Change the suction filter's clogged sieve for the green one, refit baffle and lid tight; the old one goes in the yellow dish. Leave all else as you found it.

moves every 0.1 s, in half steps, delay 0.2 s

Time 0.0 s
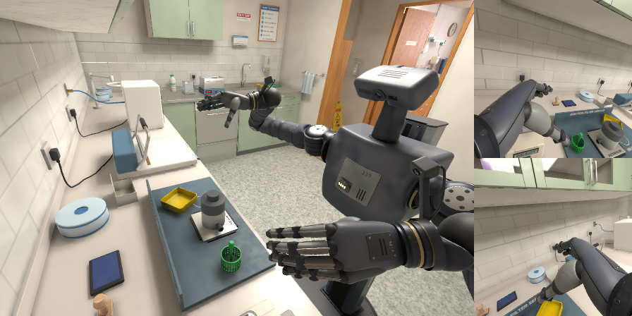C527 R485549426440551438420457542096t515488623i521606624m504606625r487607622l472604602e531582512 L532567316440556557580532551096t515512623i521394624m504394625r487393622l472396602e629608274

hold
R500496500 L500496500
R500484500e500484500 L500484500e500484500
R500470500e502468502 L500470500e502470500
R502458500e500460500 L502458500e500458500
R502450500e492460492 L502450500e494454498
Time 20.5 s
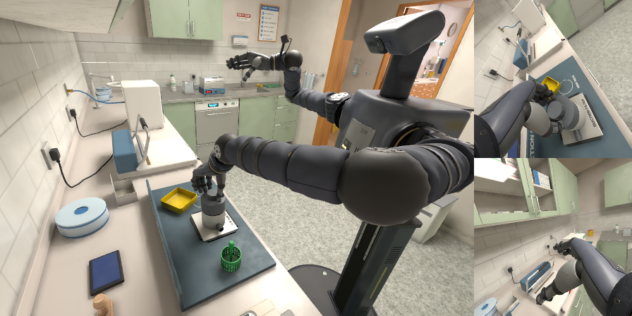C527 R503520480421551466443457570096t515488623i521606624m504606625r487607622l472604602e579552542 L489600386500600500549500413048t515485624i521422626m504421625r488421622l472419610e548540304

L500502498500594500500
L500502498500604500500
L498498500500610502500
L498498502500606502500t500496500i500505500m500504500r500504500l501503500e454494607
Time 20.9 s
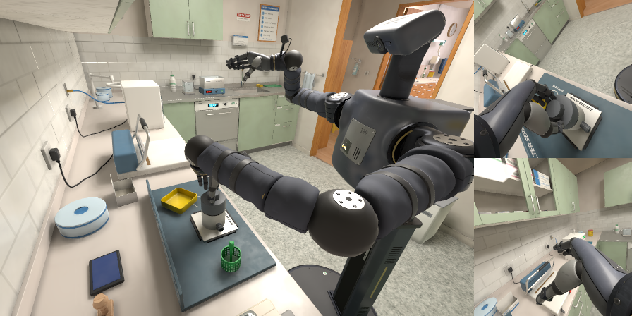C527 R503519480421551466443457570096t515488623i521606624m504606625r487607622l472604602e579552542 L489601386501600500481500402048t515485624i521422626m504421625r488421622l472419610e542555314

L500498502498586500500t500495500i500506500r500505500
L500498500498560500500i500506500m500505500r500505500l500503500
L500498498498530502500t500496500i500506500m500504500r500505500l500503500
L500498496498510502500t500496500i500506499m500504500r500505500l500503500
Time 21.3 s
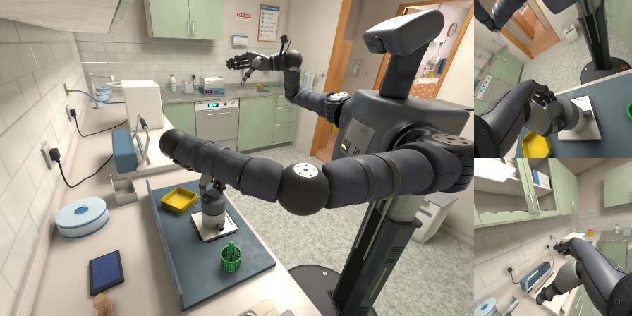C527 R503520481421551466443457570096t515488623i521606624m504606625r487607622l472604602e579552542 L489601386501600501424501435039t515480624i521428626m504426625r488426622l472423610e535554334

Lt500496500i500502499m500504500r500505500l500503500
Lt500496500m500501500r500505500l500503500
L498500500498494500500t500494499i500506499m500501500r500505500l500507500e500490496
L498500500498468500500t501482495i499513497m500505498
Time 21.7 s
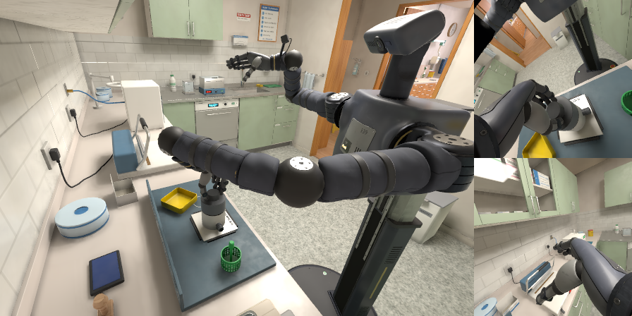C527 R503520480421551466443457570096t515488623i521606624m504606625r487607622l472604602e579552542 L489600386500600500423500436035t515478625i521428625m504428625r488432622l472426610e534554335

L500500498500438500500t503470490i499519495m500509497
L500500498500414502500t503469489i499520494m501510497
L500500500500398502500t503469489i499522494m501511497r500501500l500502500e544502397
L498500500502392502500t503470489
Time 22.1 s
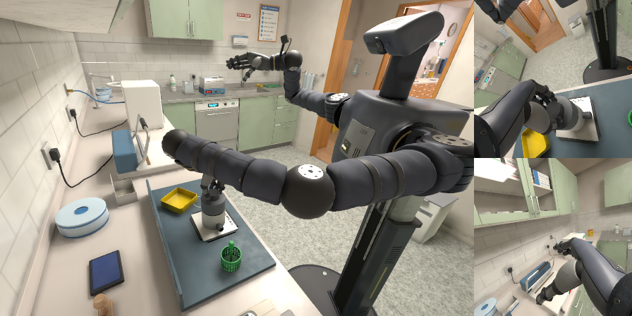C527 R503519480421551466443457570096t515488623i521606624m504606625r487607622l472604602e579552542 L489600386500600499455499411031t515475624i521429625m504428625r488435622l472432610e538555322

L498500500502394502500e544468419
L498500500502406500500
L498500500502418500500e523452468
Re500498500 L498500500500424502500
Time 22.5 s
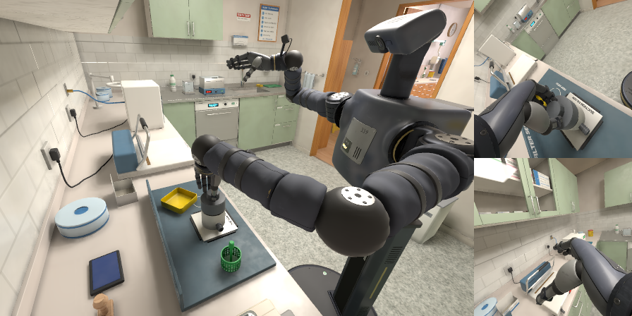C527 R503519480421551466443457570096t515488623i521606624m504606625r487607622l472604602e579552542 L489600386500600500529500404031t515475624i522429626m504428625r488435622l472433610e547549305

L498500500500428502500
L496500500500430500500
L498500500500428498500e492464518
L496500498500422500500
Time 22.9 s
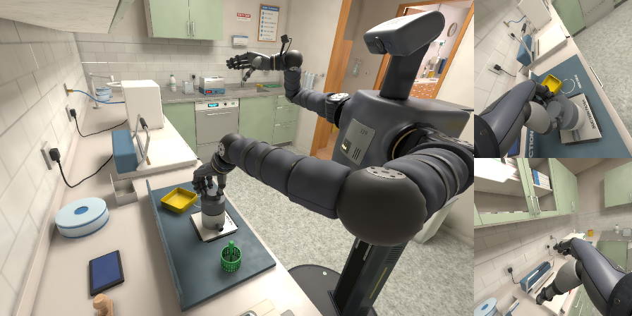C527 R503519480421551466443457570096t515488623i521606624m504606625r487607622l472604602e579552542 L489600387500600500575500434031t516475624i522429626m504428625r488435622l472433610e549539303

L496500498500416500500
L496500498500408500500e471486551
L496500498500400500500
L496500498500392500500e460492585
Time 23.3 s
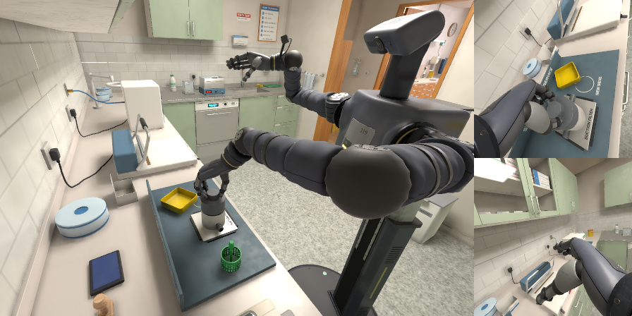C527 R503520481421551466443457570096t515488623i521606624m504606625r487607622l472604602e579551542 L489600387500600500600500491031t516475624i522430626m504429625r488435622l472433610e545534311

L496500496500390500500
L496500496498390500500e466506595
L498500496500390498500
L498500496500390498500e478518588
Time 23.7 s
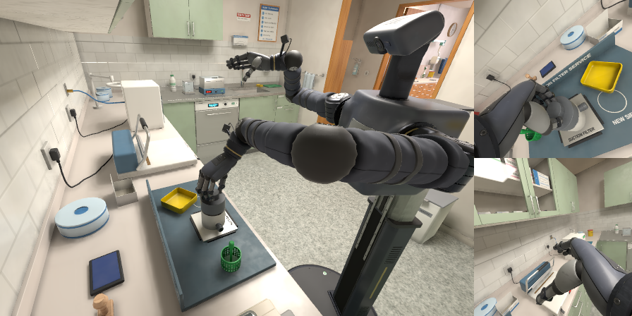C527 R503520481421551466443457570096t515488623i521606624m504606625r487607622l472604602e579551542 L488600387499600500574500567031t516476624i522431626m504430625r488435622l472433610e537534330

L500500494500390498500e486498590
L502500496500398500500t502480494i499512497m500505498e494486582
L502498496500422500500t500496500i500502500m500501500
L502498496502450498500t500501500i500499500m500499500r500499500l500499500e497508532
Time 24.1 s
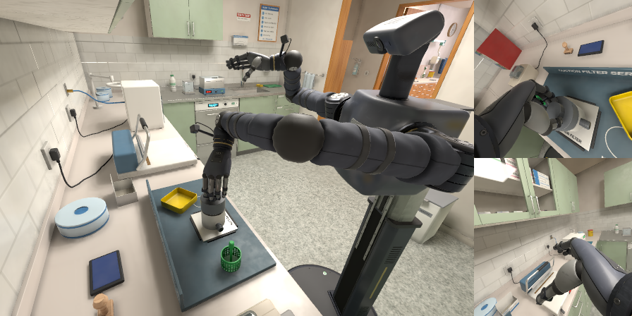C527 R503520481421551466443458570096t515488623i521606624m504606625r487607622l472604602e579551542 L488600387499600500503500600031t515477624i522431626m504430625r488435622l472433610e534535349

L502500498502476498500t501502500i500497500m500497500r500497500l500497500
Lt501502500i500496500m500496500r500495500l500495500
Lt501505500i500494500m500494500r500491500l500491500
L500500500500500500500t500507500i500493500m500495500r500488500l500488500
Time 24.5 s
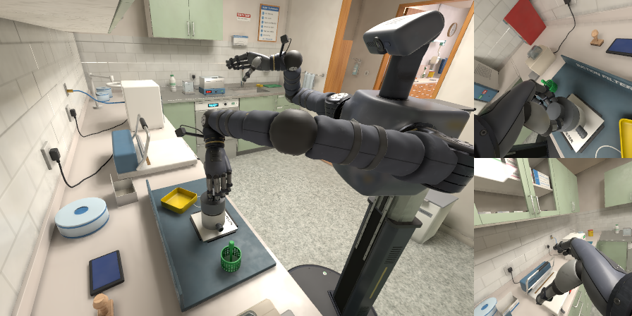C527 R503519480421551466443457570096t515488623i521606624m504606625r487607622l472604602e579551542 L488600386500600500480500598038t515481624i522428626m504427625r488433622l472431610e534536353

Lt500505500
Lt500502500
L500500500500502500500t500499500i499500500
L500500502500522500500e506474496
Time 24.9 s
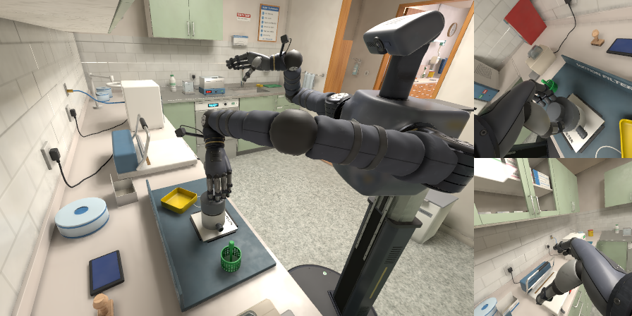C527 R503520480421551466443457570096t515488623i521606624m504606625r487607622l472604602e579551542 L488600386500600500480500598049t515486625i522421626m504422625r488421622l472419610e534536353

L500500502500552500500
L502498500500580500500e511458458
L502500498500598500500
L502500498500606500500
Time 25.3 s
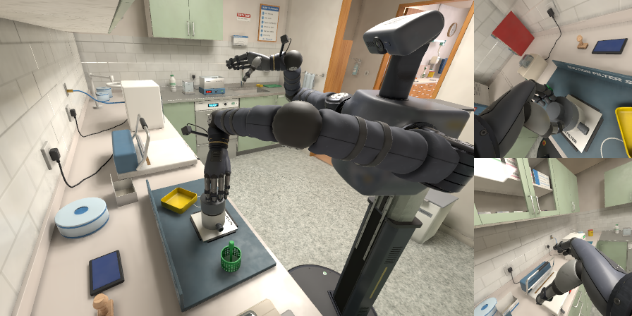C527 R503520481421551466443457570096t515488623i521606624m504606625r487607622l472604602e579551542 L488600387500600500516500599048t515485625i521422626m504422625r488421622l472419610e535529348

L502500500500608500500
L502498500500608498500
L502500500500608498500e530492407
L502500500502608500500
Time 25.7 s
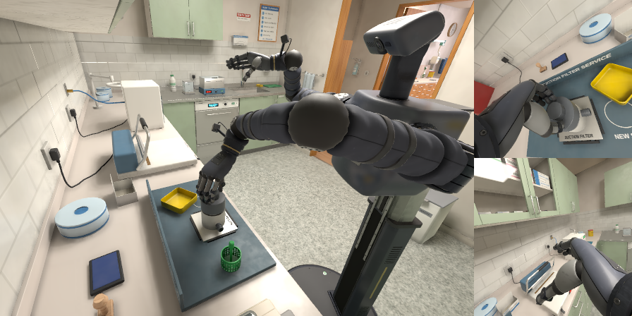C527 R503519480421551466443457570096t515488623i521606624m504606625r487607622l472604602e579552542 L488600387500600499589500546048t515485625i521422626m504422625r488421622l472419610e539525330

L502500500502608500500e536512411
L502500498502598500500
L500500498502584500500e527512447
L500502498500576498500
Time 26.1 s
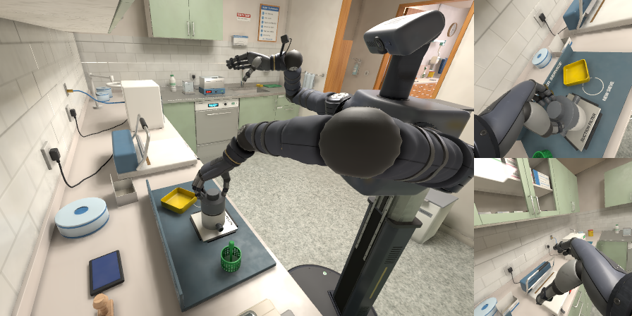C527 R503519480421551466443457570096t515488623i521606624m504606625r487607622l472604602e579551542 L489600387500600500598500478048t515485625i521422626m504422625r488421622l472419610e547526312

L498500500500570498500
L498500500502566500500
L498500498502564502500
L498500496500568500500e494576486
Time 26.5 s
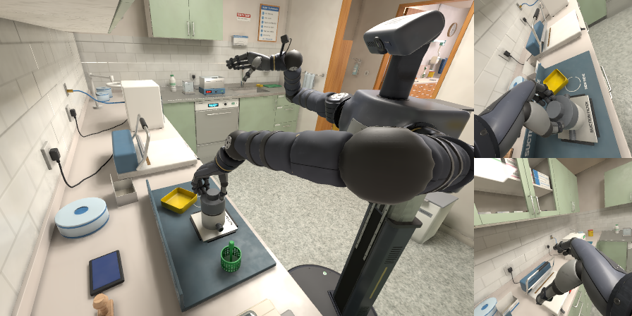C527 R503520481421551466443457570096t515488623i521606624m504606625r487607622l472604602e579551542 L489600387501600500572500431048t515485625i521422626m504422625r488421622l472419610e549530306

L500500498500574500500e486602498
L500502498500580500500
Re496502496 L500502498498588500500e471576543
L500500500500598500500
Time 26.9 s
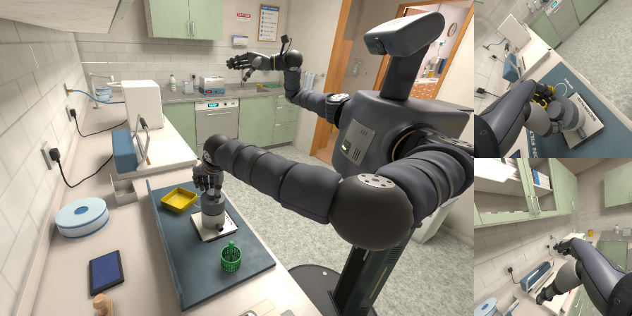C527 R503520480421551466443457570096t515488623i521606624m504606625r487607622l472604602e578552542 L489600386501600500525500403048t515485625i521422626m504422625r488421622l472419610e547548306

L500502500500606500500
L500498500500608502500t500499500i500502500m500501500r500501500l500499500e452496603
L500500500498594500500t500494500i500506500m500505500r500505500l500503500
L498498500498570500500
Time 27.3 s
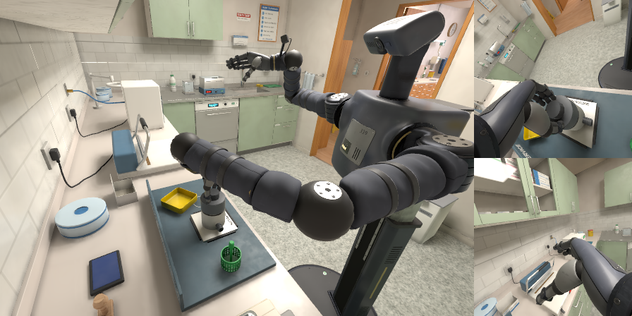C527 R503520480421551466443457570096t515488623i521606624m504606625r487607622l472604602e578552542 L489600386500600501450501414048t515485625i521422626m504422625r488421622l472419610e538555323

L500498500498542502500i500506500m500505500r500505500
L500498498498518502500t500496500i500507500m500505500r500505500l500503500
Lt500496500i500507500m500505500r500505500l500503500
Lt500495500i500502499m500505500r500506500
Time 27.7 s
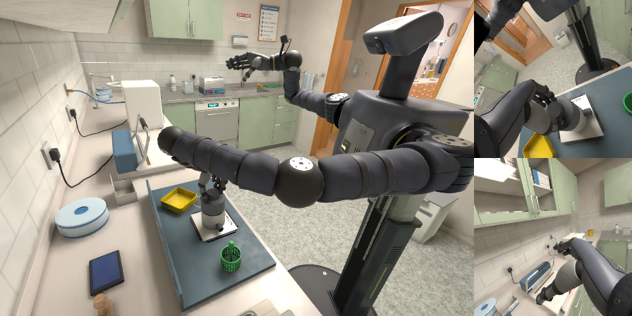C527 R503519480421551466443457570096t515488623i521606624m504606625r487607622l472604602e578552542 L489600386500600501423501437035t515479625i521429626m504428625r488428622l472423610e534554335

Lt500493498i500507498m500502499r500507500l500508500
L498500498498480500500t501480495i500513496m500505498l500510500
L500500498498450500500t503469489i499520494m500508496e519504440
L500500498500422502500t503467489i499521494m500510497
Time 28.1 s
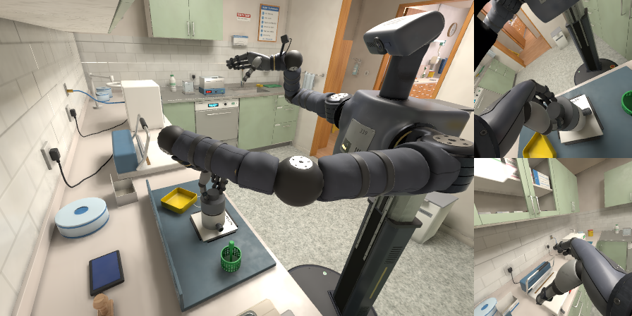C527 R503520481421551466443458570096t515488623i521606624m504606625r487607622l472604602e578552542 L489600386500600500430500428032t515477624i522430626m504429625r488435622l472432610e535554333

L500500498500402502500t504468489i499522494r500501500e542504395
L500500500500392500500m501511497
L500500500502392500500e544476413
Re500500500 L498500500502402502500i498522493
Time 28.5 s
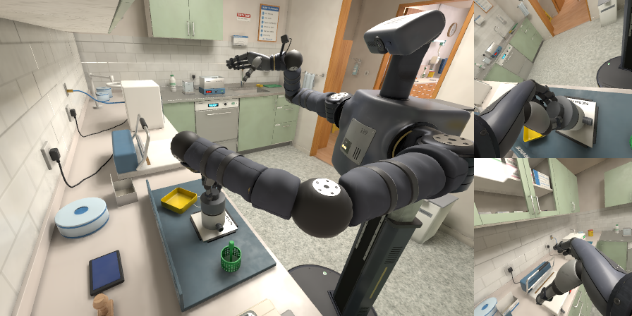C527 R503519480421551466443457570096t515488623i521606624m504606625r487607622l472604602e579552542 L489600386500600499486499401031t515475624i522430626m503429625r488436622l472434610e542555313

L498500500500414502500
L500500500500420502500
L498500500502424500500
L498500500502428500500e504448502
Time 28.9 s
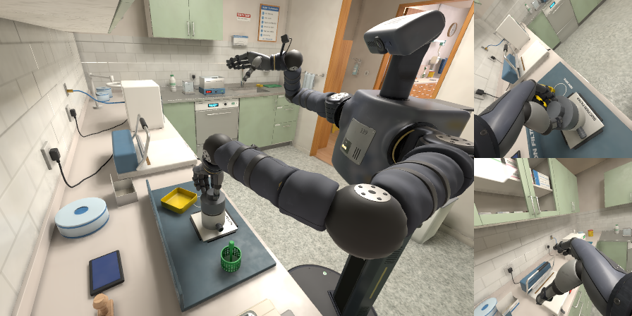C527 R503519480421551466443457570096t515488623i521606624m504606625r487607622l472604602e579552542 L489600387500600500551500414031t515476624i522430626m504429625r488437622l472434610e549546303

L498500498500430500500
L498500498498424500500
L498500498500414500500
L498500498500408500500e471486549
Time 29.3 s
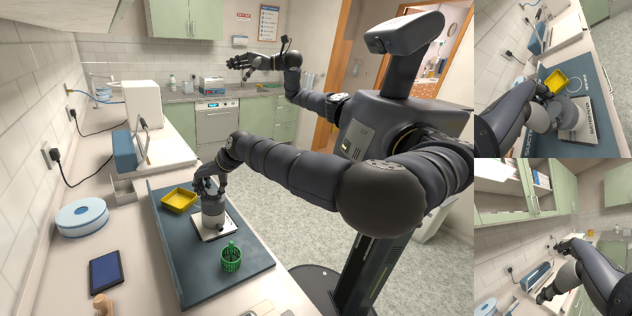C527 R503520481421551466443457570096t515488623i521606624m504606625r487607622l472604602e579552542 L489600387500600500592500462031t515476624i522430626m504429625r488437622l472434610e548538305

L496500498500400500500
L496500498500392500500e460490581
L496498498500390500500
L496498496500390500500e466500593
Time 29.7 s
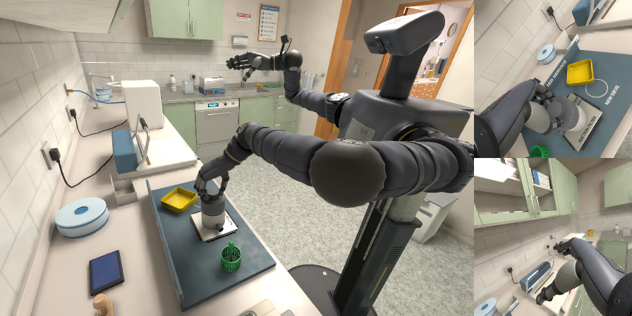C527 R503519481421551466443457570096t515488623i521606624m504606625r487607622l472604602e579552542 L488600387500600500596500527031t516476624i522430626m504430625r488437622l472434610e541535319

L498496496500390500500
L498496496500390500500e478504592
L498496496500390498500e488486590
L500494496500396498500e496472588
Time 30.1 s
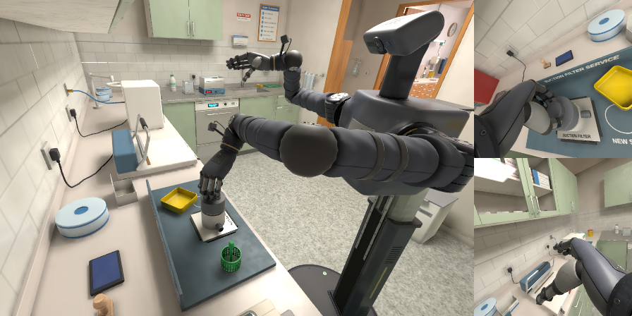C527 R503520481421551466443457570096t515488623i521606624m504606625r487607622l472604602e579552542 L488600387500600500535500594031t515476624i522431626m504430625r488437622l472434610e535536338

L500494498500416500500e499484566
L500498498500442500500
L500500498500472500500
L500500498t505468488
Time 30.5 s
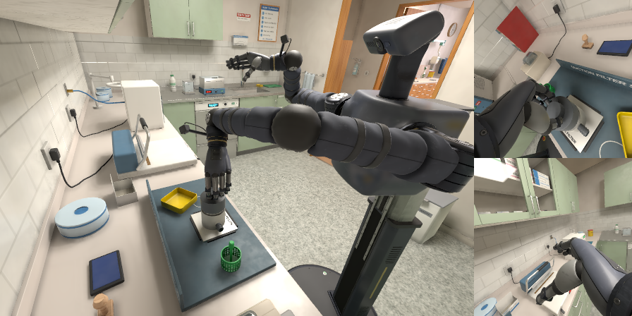C527 R503520481421551466443457570096t515488623i521606624m504606625r487607622l472604602e579552542 L488599386500600500481500598031t515476624i522431626m504430625r488437622l472434610e534534352

Lt504476492i498517495m501508497
Lt504474492i498518495
L500496500t504477493i498516495m501507497
L500478500m501507498
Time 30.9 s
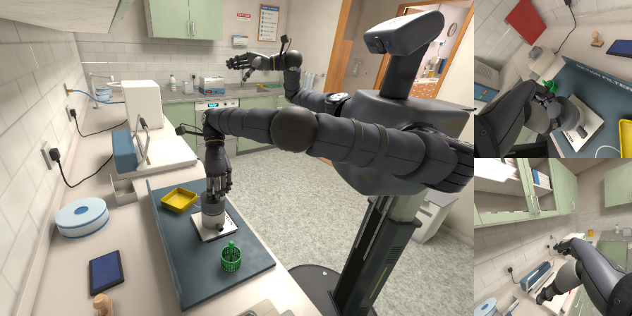C527 R503520480421551466443457570096t515488623i521606624m504606625r487607622l472604602e579552542 L488599386500600500480500598031t516477624i522431626m504430625r488437622l472434610e534535353

L500460502
L500456510502502500500t501477494
L499464526500508500500t501476493i499518495
L491482558500524500500t501472491i499519494m501508497e499510546
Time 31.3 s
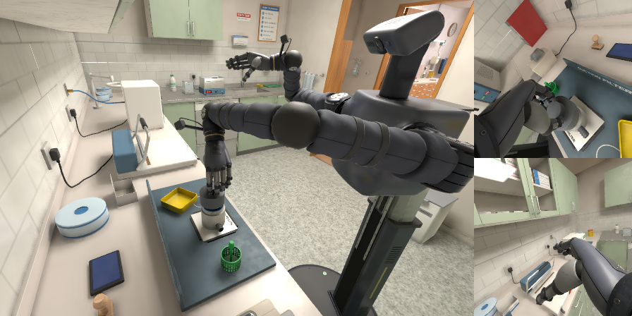C527 R503519480421551466443457570096t515488623i521606624m504606625r487607622l472604602e579552542 L488591388500600500481500598032t517477624i521430626m504430625r488437622l472434610e534531353

L484500586500538500500t502469489i499521494m501509497e499528564
L482522598500548500500t502468488i498522493e501538570
L484540596500552500500m500510496e503546566
L488560582500552500500e503556550
